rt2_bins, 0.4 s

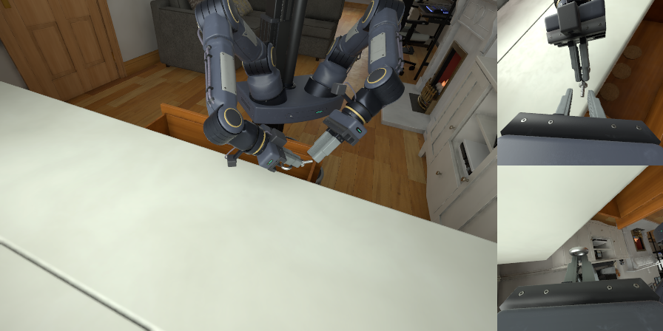R 552 -303 294, 15 83 -54, -97 22 7, 6. L 562 -254 311, 4 -68 -74, -93 25 -27, 28. Camera 944 -618 694, -68 31 -66, 37 93 6

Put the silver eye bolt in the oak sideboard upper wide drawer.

0 69 152 111 116 120 86 255 127 154 156 128 128 127 161
